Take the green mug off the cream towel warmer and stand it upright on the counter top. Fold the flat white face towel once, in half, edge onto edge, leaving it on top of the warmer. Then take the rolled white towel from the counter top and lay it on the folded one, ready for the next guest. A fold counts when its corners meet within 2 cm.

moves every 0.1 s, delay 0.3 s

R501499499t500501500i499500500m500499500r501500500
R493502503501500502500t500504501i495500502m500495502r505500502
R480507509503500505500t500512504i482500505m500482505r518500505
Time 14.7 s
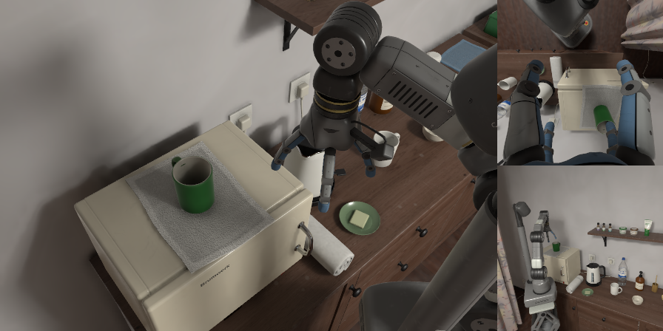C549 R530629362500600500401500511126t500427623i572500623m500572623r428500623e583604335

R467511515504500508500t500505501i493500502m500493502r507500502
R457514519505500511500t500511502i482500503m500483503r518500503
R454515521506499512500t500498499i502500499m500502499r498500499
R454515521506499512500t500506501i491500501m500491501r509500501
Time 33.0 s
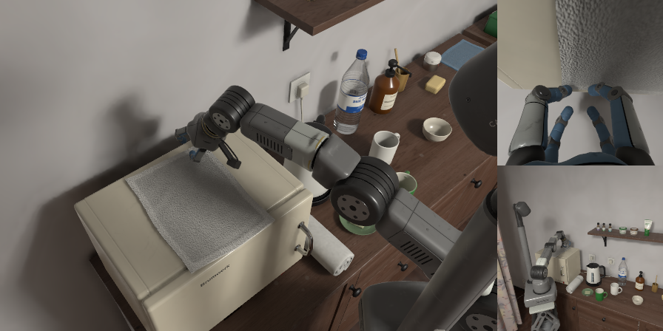C549 R470679425459581542409458492036t500475623i525500623m500524623r476500623e549644362

R502504498
R502504498
R502499498
hold
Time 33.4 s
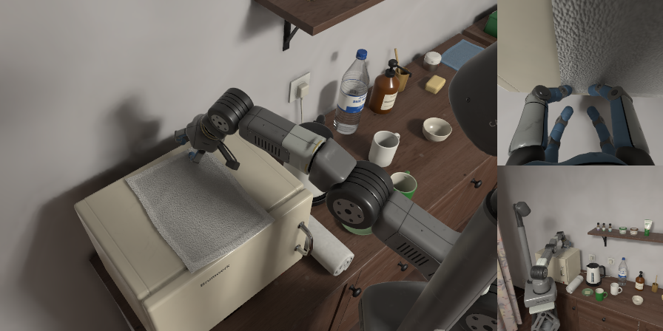C549 R470681426459581542409458492036t500475623i525500623m500524623r476500623e548647363

R501499499
hold
hold
hold
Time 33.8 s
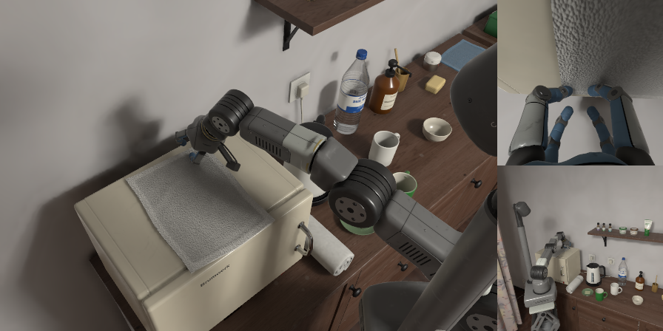C549 R470681426459581542409458492035t500476623i524500623m500524623r476500623e549646363

Rt500498500
R501501499t500498501i502500500
R502503498t500500501i501500500
R503505497t500507498i489500496m500490497r511500496
R504507496t500515493i478500490m500478490r523500489
R504507496t500520489i469500482m500469482r532500481
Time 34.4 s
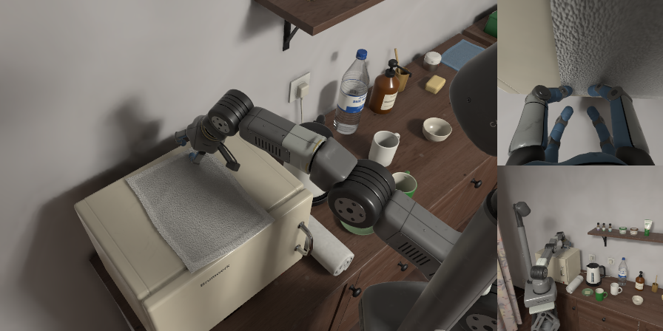C549 R470682426459581542409458492035t500476623i524500623m500524623r476500623e549645363

R504505496t500516491i476500485r525500484
R503502496t500511494i482500489m500485491r514500492
Rt500511494
Rt500512494i482500488r514500492
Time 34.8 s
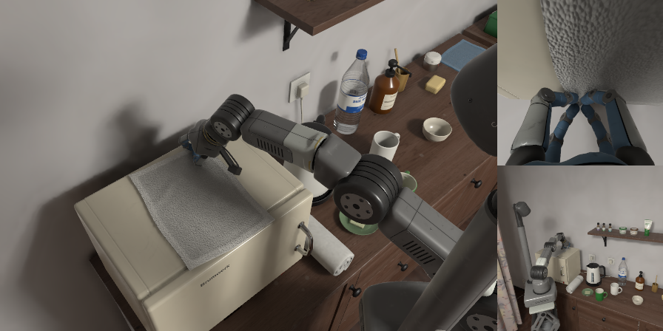C549 R471684425459581542409458492004t500489617i509500616m500507615r494500615e550641362

Ri481500487m500485490r515500490
Rt500513493i480500487
Rm500484489r516500489
Rt500514492
Ri479500485r517500489
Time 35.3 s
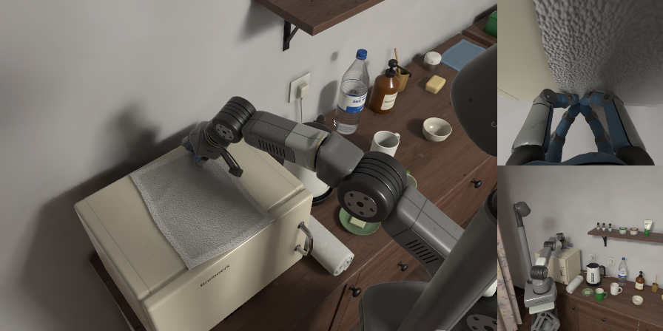C549 R471684424459581542410458492002t500490619i508500618m500505616r495500616e551639361

R501501499500499500500m500483488
R501495495500494500500
R501487492501489500500t500515491
R501479488501485501500i478500484r518500488
R501475485501483502500m500482487
R501476483501481502500r518500487
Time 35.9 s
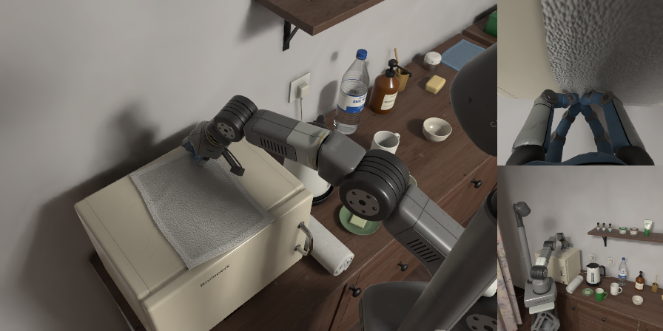C549 R471682423456581539410459484002t500490619i508500619m500505617r495500617e553636360

R500479482501481502500t500516490i477500483
R498484480501481502500m500481486r519500487
R497489479501481502500
R496494477500481503500
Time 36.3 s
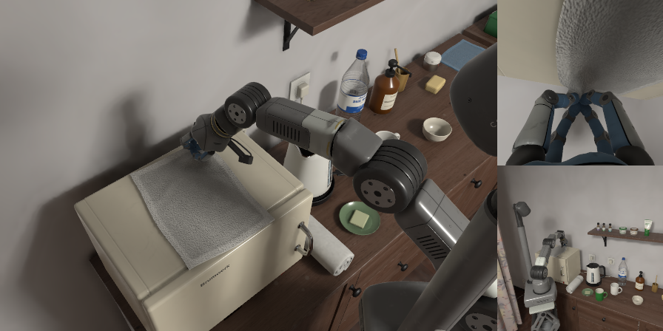C549 R471672416444579527419457460002t500490620i508500619m500505618r495500617e557629359

R495499475500480503500t500516489m500481485r519500486
R495503474500480503500
R496506473500481502500i477500483
R496507473500481503500
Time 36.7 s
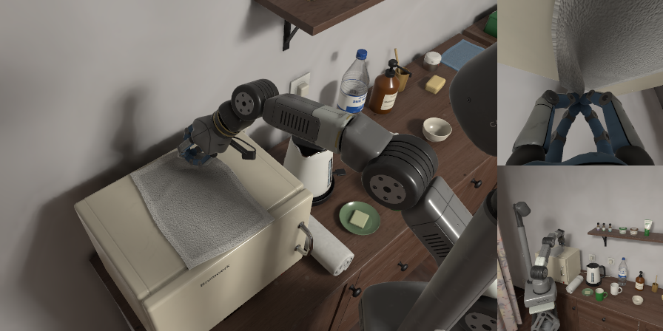C549 R468670407437576512433454441002t500490620i508500619m500505618r495500617e559627358

R497507474500481503500
R500507475500481503500
R502505476499480503500
R504502477499480503500
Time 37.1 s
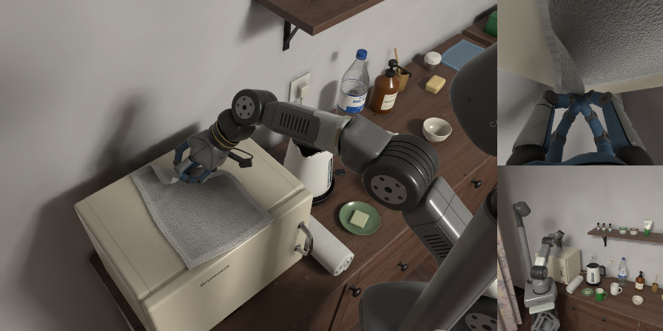C549 R466673394433573491458452423001t500490620i507500619m500505618r495500617e559627358

R506499477499481502500
R509496477499481502500
R513494478499481502500
R517491478499481501500
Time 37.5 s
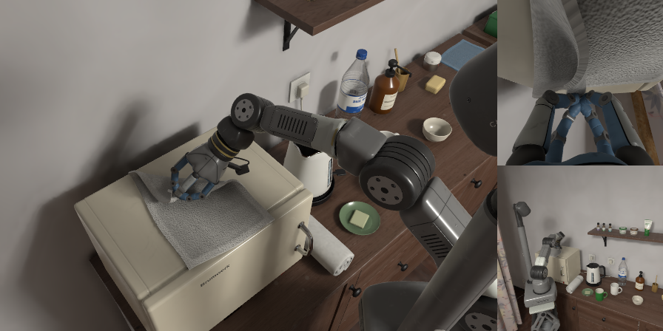C549 R467675384435571471483450415001t500491620i507500619m500505618r495500617e558628359

R520488478499480500500
R522487480500480500500
R525487483500481500500
R529488489500481500500
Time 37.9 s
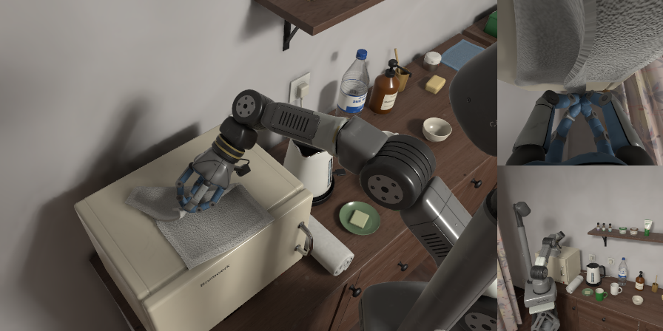C549 R473671374445569453509449415001t500491620i507500619m500505618r495500617e559628359

R531492495501481499500
R530499503502483499500r519500486
R527505509502486498500
R520512512502490498500
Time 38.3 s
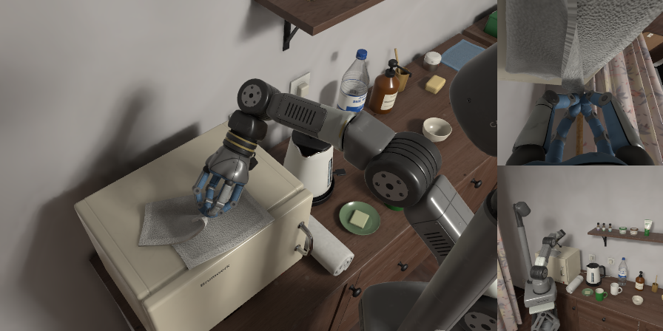C549 R484667369459569441530449419001t500491620i507500619m500505618r495500617e560626359

R513517513503493498500
R508520510504496498500
R506520507504499498500
R511514504503500499500
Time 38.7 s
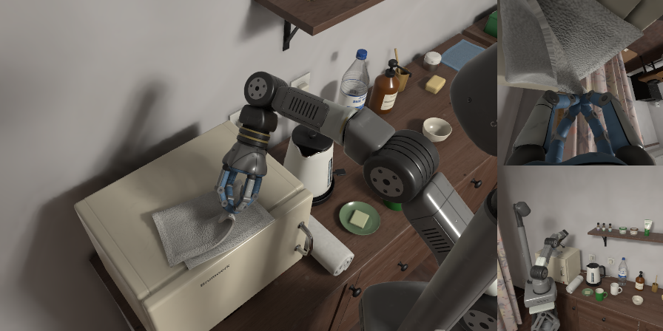C549 R494672374473573437544451425001t500491620i507500619m500505618r495500617e560630364

R517508503503500499500
R518503502
R515499500
R509498499
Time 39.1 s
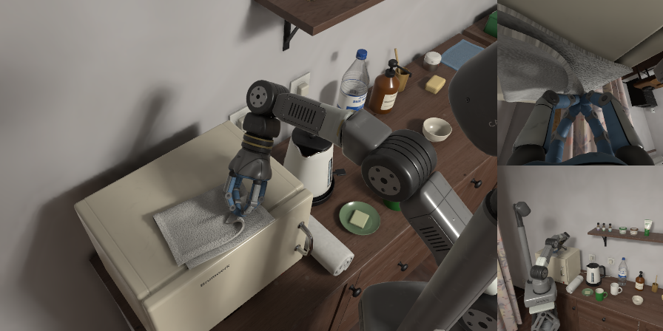C549 R498679377475576440544454423001t500491620i507500619m500505618r495500617e562629364

hold
hold
hold
hold
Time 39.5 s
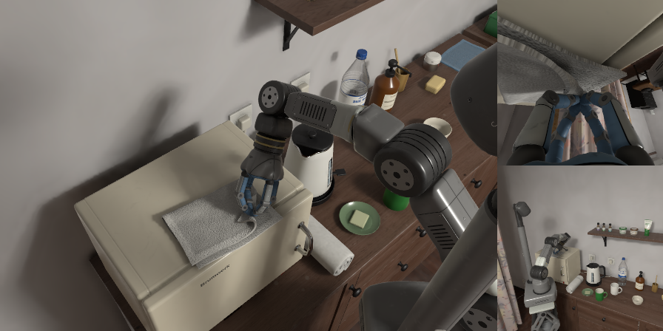C549 R502679377475577441544454423001t500491620i507500619m500505618r495500617e564626363

R504498500
R507498501
R507498502
R505499501t500516490
R503499500t500509494i485500490m500488492r511500493
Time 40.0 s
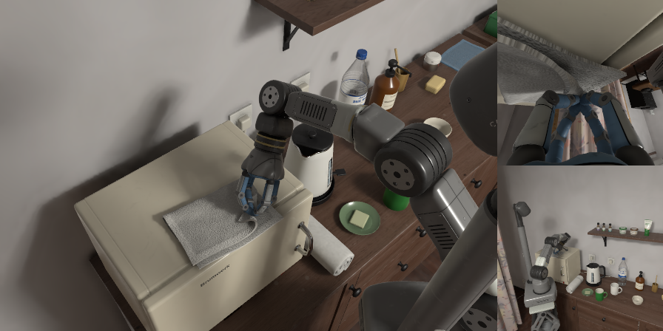C549 R503679378475577441544454423001t500491620i507500619m500505618r495500617e565626363

Rt500497500i502500499m500504500r495500501
Rt500488503i514500504m500515505r484500506
Rt500487503i516500503m500516504r482500505
Rt500488503i515500504m500513504r486500504
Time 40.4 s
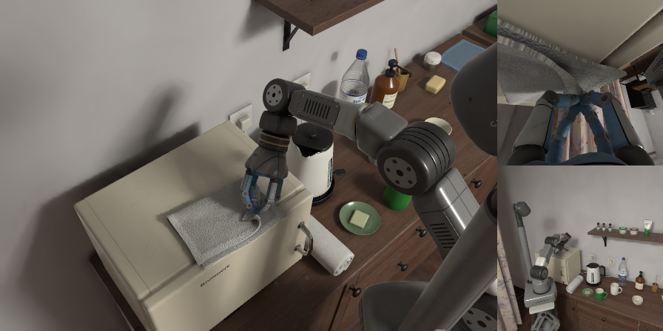C549 R505679379475577441544454423002t500490620i507500619m500506618r495500618e566625364

Rt500495501i507500502
Ri502500501
R501497499t500494500i505500500m500507500r494500500
R501487499t500480499i517500499m500518500r482500500
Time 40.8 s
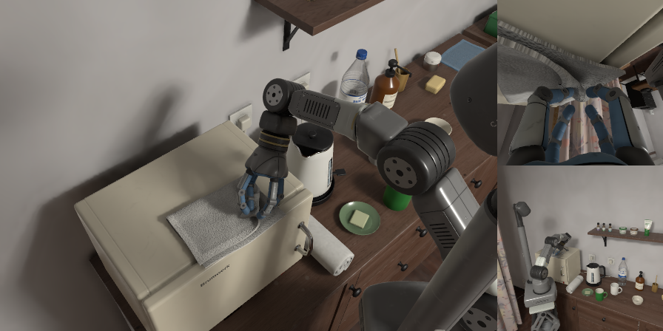C549 R505679379475577441544454423031t500477623i523500623m500522623r478500623e566625364

R501476499501501500500t500476499i518500500m500518500r482500500
R500471500504504499500t500486500m500514500
R499473501507507498500t500497500i507500500
R497481502510510497500
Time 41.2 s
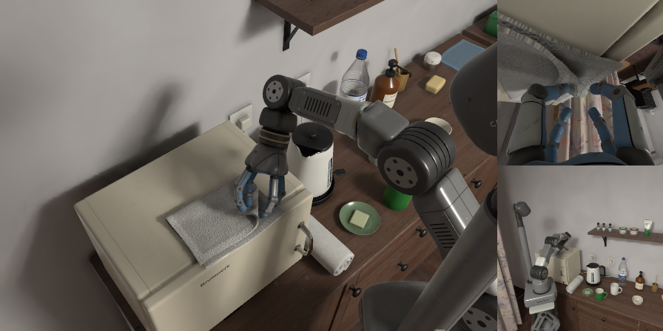C549 R504676379475577441544454423053t500465623i532500623m500532623r469500623e566625363

R495489503513512496500t500502500
R495493503514514495500
R495493503513514496500
R496493503513513496500
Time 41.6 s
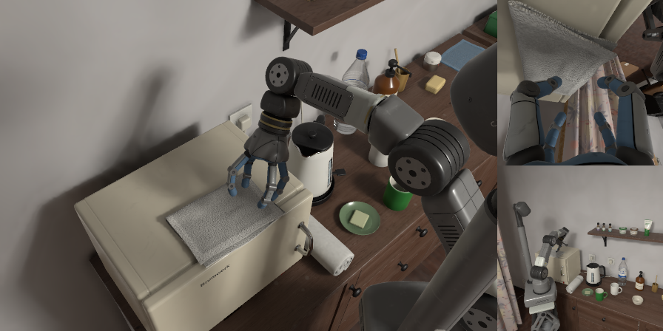C549 R503666381472586457530465411070t500457623i542500623m500541623r459500623e568619358

R496494503514513496500
R495494503514513496500
R495494503513513496500
R495494503513513496500
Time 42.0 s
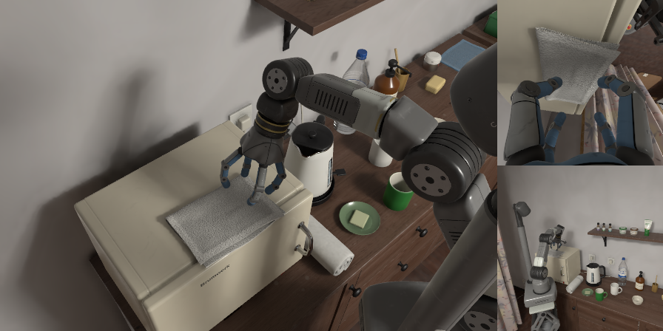C549 R500664383471594481509483402070t500458623i542500623m500541623r459500623e570614351

R496495503511512496500
R497495502509509497500
R498496501506505498500
R500498500503503499500
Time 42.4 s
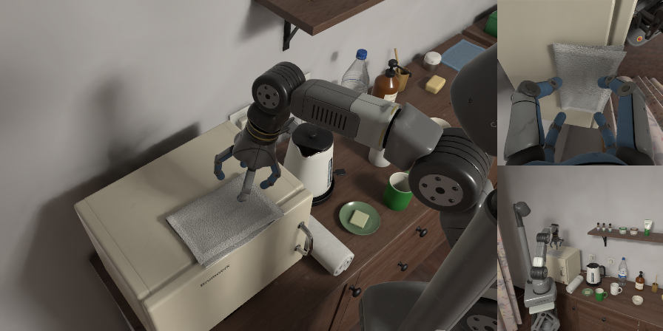C549 R498663385476597504489501401070t500458623i542500623m500541623r459500623e569613346

R501499500501501500500
hold
hold
hold
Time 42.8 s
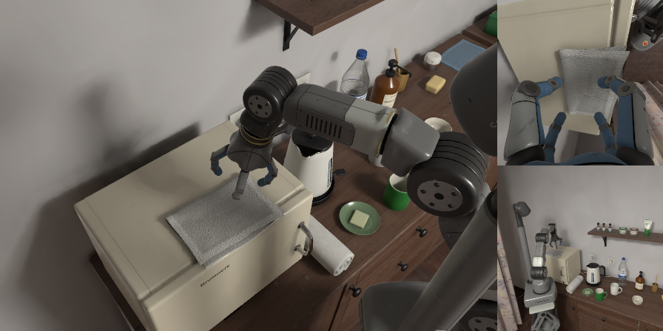C549 R497662386478597511484507402070t500458623i542500623m500541623r459500623e568613345

hold
hold
R502500499
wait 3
Rt500497501i503500501m500504501r496500501
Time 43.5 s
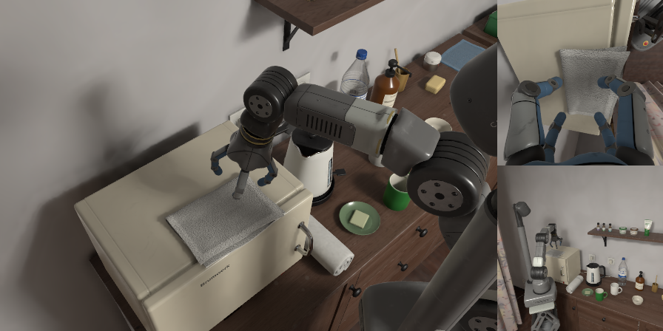C549 R497662386478597511484507402070t500458623i542500623m500541623r459500623e569613345

Rt500480501i521500501m500521501r479500501
Rt500456492i544500492m500544492r456500492
Rt500448481i555500479m500555479r445500479
Rt500458476i545500474m500545474r455500474
hold
Rt500491490
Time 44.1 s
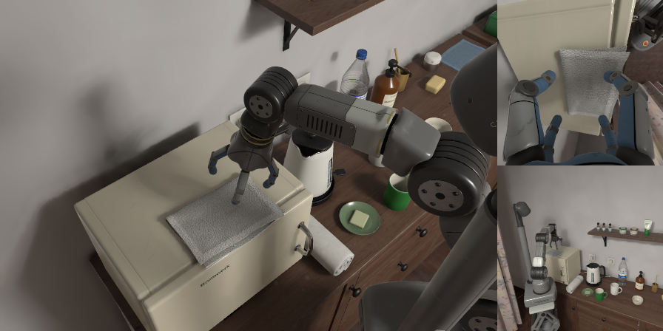C549 R497662386478597511484507402126t500428622i570500623m500570623r430500622e569613345

Rt500497496
hold
R508500504499500500500t500506505i488500510m500487510r511500509
R521501511498499499500t500510508
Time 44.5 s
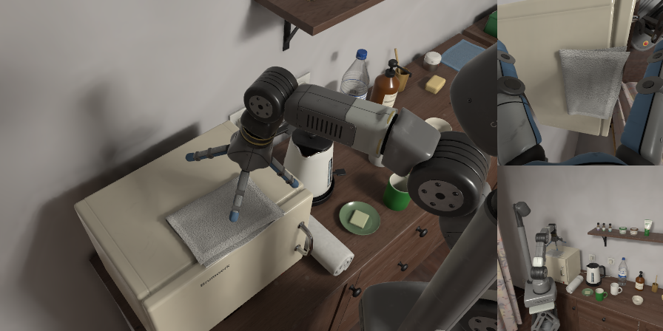C549 R497662386478597511484507402126t500396600i604500601m500604601r397500602e569613345

R533502519497499498500t500508505i487500510m500487510r512500509
R542504524496499498500i487500509m500489508r513500509
R546505527495499498500t500495494i495500504m500495504r505500504
R548505527495499498500t500497496i495500504m500495504r505500504
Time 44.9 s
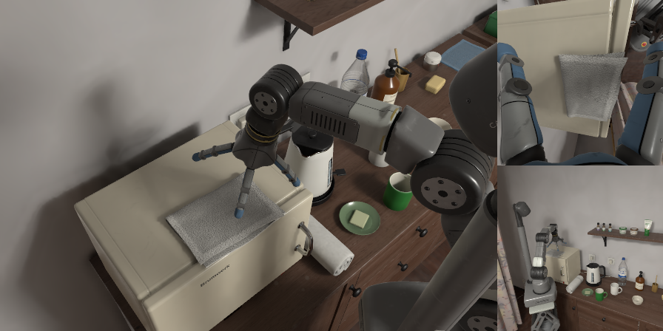C549 R503663389479597508485505401126t500409613i593500610m500591611r406500610e573611347

R548506527495498498500t500505502i496500503m500496502r505500503
R547505527495498498500t500508506m500497502
R547506527495499497500r503500502
R547509527495499497500t500505504
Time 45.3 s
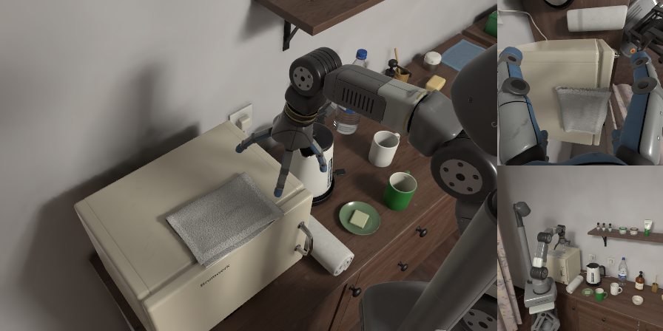C549 R523666401481598501486498401126t500408610i586500615m500585616r414500615e580609351

R543517525496499498500i495500502m500495502r505500502
R537529521497499498500t500503501i499500500m500499500r501500500
R526540514498499498500m500501500
R514547506i502500499r498500499
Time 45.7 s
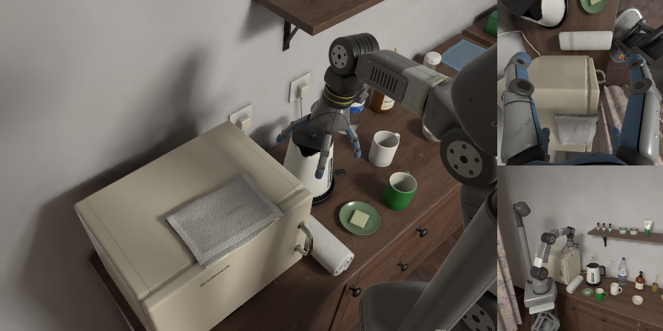C549 R540669412484598493488491401126t500415616i583500617m500583617r417500617e584611356

R506551501500500499500
R501553498r499500500
R499553497
R499552496
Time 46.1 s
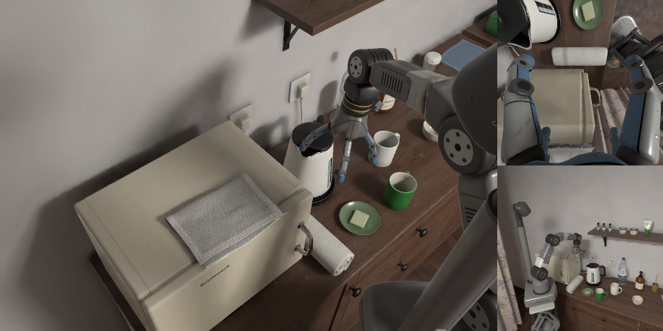C549 R552685419486598489489488401126t500418617i581500618m500582618r419500618e586614363

R498553496
R497552496
R497551495
R496548495
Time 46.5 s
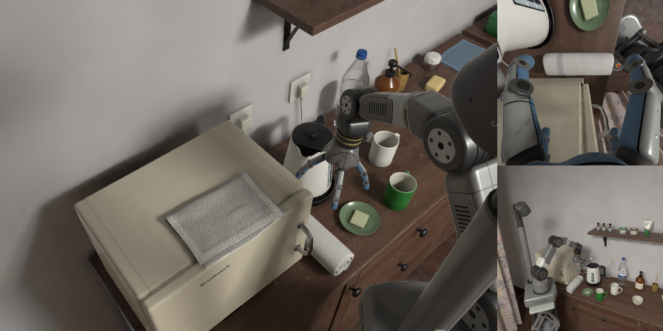C549 R551709418487598489489488401126t500418617i582500617m500583618r418500617e583620369

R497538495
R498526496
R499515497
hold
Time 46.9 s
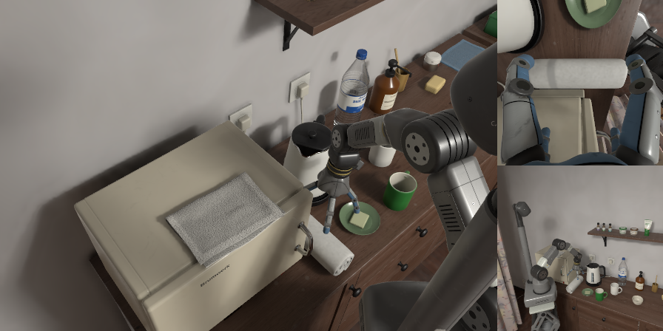C549 R550732417487599489489488401126t500418617i582500617m500583618r418500618e578630377

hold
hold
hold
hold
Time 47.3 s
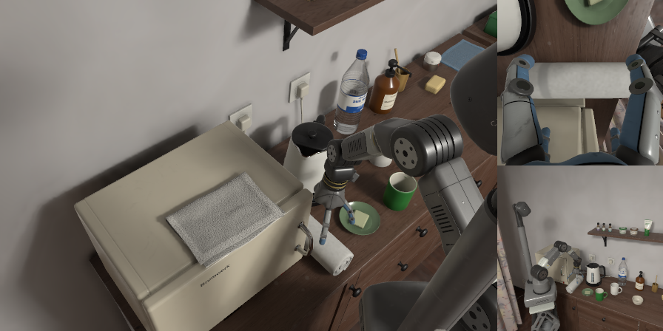C549 R549740416487599489489488401126t500418617i582500617m500583618r418500618e577635379

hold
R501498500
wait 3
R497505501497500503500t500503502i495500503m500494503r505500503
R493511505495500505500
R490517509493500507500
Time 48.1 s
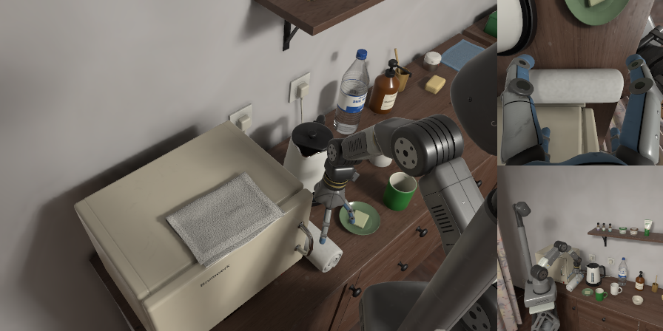C549 R549740416487599489489488401126t500418617i582500617m500583618r418500618e577635379

R488521510492500509500t500502502m500498501
R489522507493500508500t500499500i497500501m500496501r503500501
R491520504494500506500t500508503i485500505m500484505r515500505
R492518500497500504500t500503501i495500502m500495502r505500502
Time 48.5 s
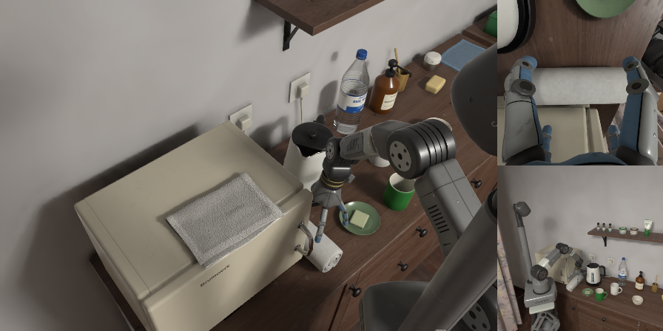C549 R546745418480597483490480402126t500421619i578500620m500578620r422500620e577642383

R494517496499500502500t500501501i503500499m500504499r497500499
R495517494m500509497r492500497
R495519495i506500498m500507497r494500498
R496518496m500504499
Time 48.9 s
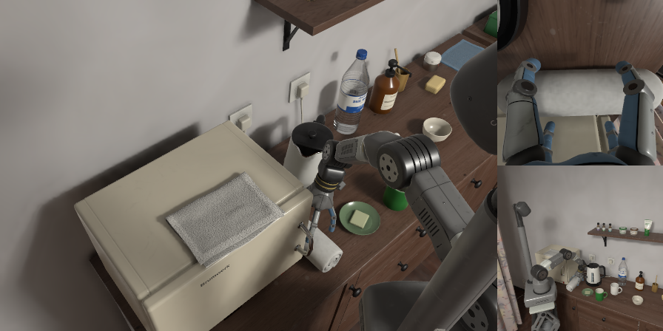C549 R540755420471592474493471405126t500425621i570500623m500569623r429500623e576657388

R497515496m500502499
R499510497t500506502i495500502r502500501
Rt500514502i488500502r504500502
Rt500511502r504500502
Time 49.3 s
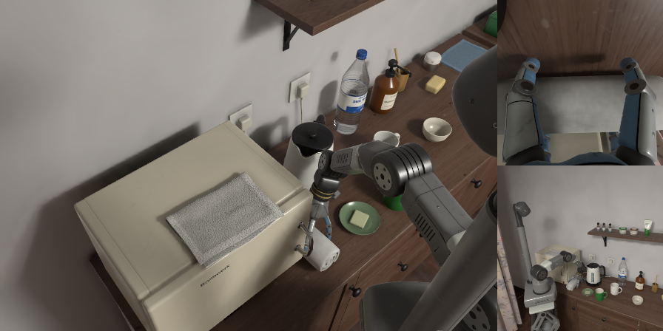C549 R538761419470592473494470405126t500423621i577500621m500580619r417500618e575661389

Rt500505501i486500501r503500502
Rt500499500i487500500r502500501
Ri487500500m500498501
Rt500495500i498500501m500495503r506500503
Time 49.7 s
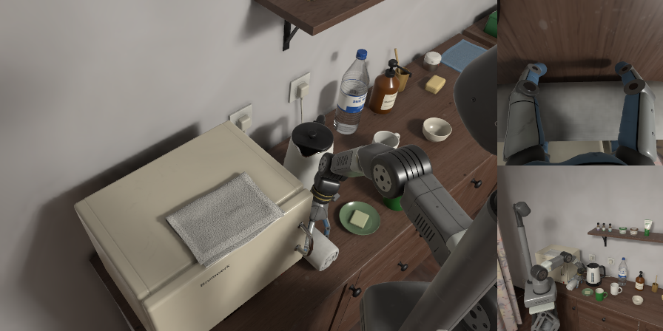C549 R538763419469591474493470405126t500434623i567500623m500582618r416500617e575663389

Rt500499501i489500502m500483507r517500508
Rt500511503i476500499m500469509r531500510
Rt500521504i464500495m500457508r543500510
Rt500519503m500460506r540500508
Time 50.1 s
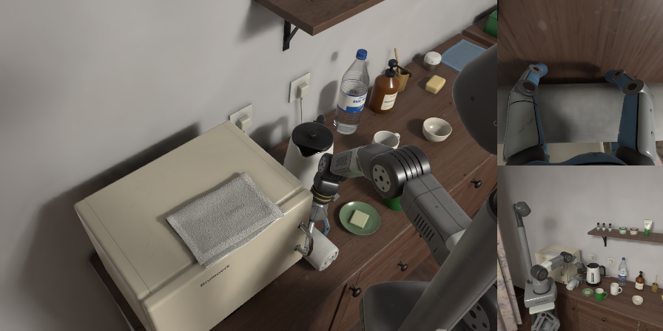C549 R538763419469591474492470405126t500433623i554500623m500581618r416500616e575663389

hold
Rt500505500m500465504r534500505
Rm500466503r533500504
hold
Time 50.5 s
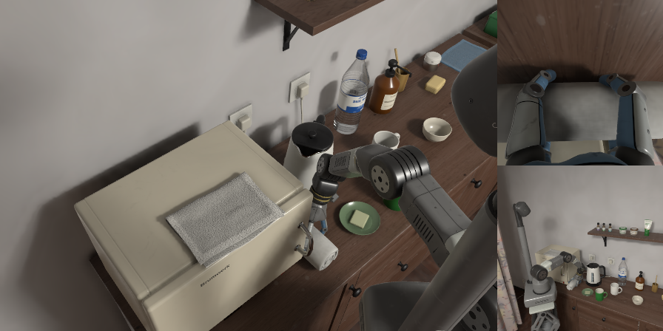C549 R537763418470592473493470405108t500449627i544500624m500570623r428500622e574663389

Ri478500496
hold
Rm500472502
hold
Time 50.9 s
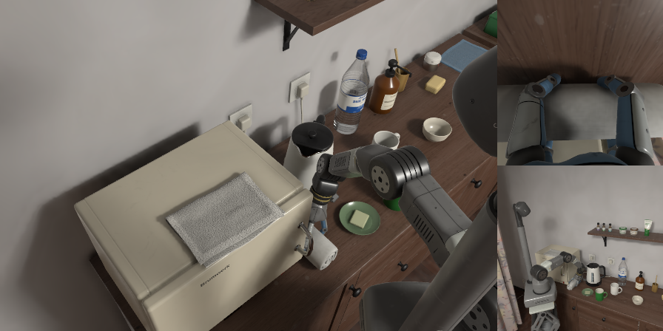C549 R538763418470592473494470405096t500454627i541500624m500563625r437500624e574663389

hold
Rm500474501
Rr524500501
Rm500475501
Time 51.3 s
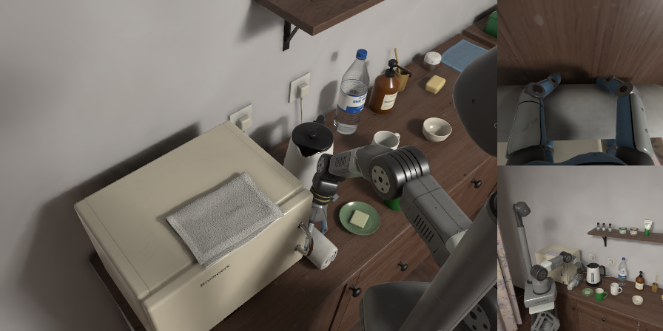C549 R538763418470592473494470405092t500454627i540500624m500559626r440500625e574663389

Rr523500501
hold
hold
hold
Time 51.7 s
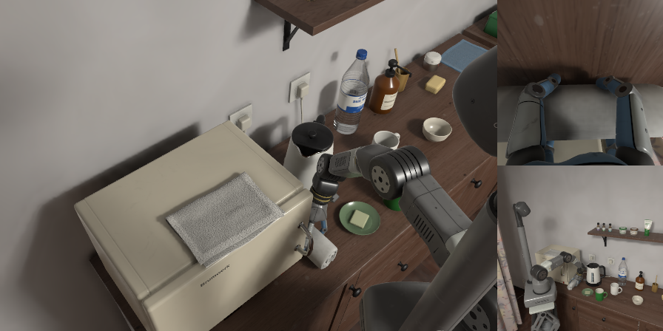C549 R538763418471592473494470405090t500454627i539500624m500557626r442500625e574663389

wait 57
R503489502
R505476504
R506465504i479500495
R506457502i478500495r515500500
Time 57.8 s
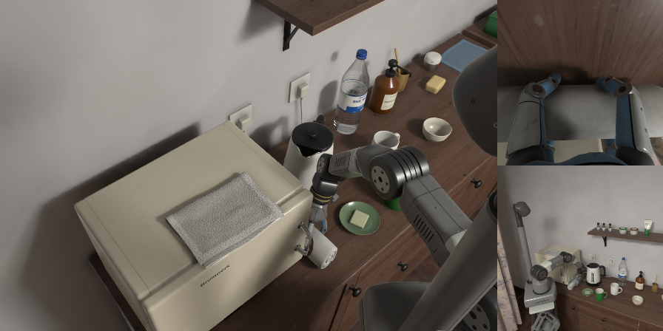C549 R538762418471592473494470405088t500454627i539500624m500555626r444500626e574662389

R505452501
R504449501500501500500
R502447500
R502444499500501500500m501480500
